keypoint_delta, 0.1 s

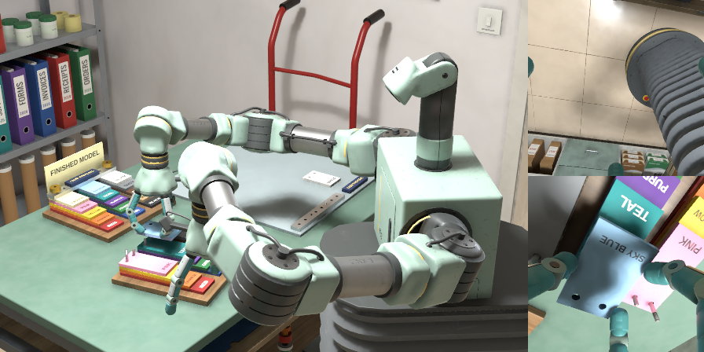R -254 902 1636, -3 100 -9, -38 -10 -92, 60, tips 0 -45 147, 27 20 146, -28 20 146. L -96 791 1200, 0 100 0, -3 0 100, 142, tips 0 82 147, 71 -41 147, -71 -41 147. Base. Camera 1840, -1 43 90, 100 1 0

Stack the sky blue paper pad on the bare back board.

R501511500492498486504500515t500508499i500496500m499496500 L501500501499500499499499499 B500500500
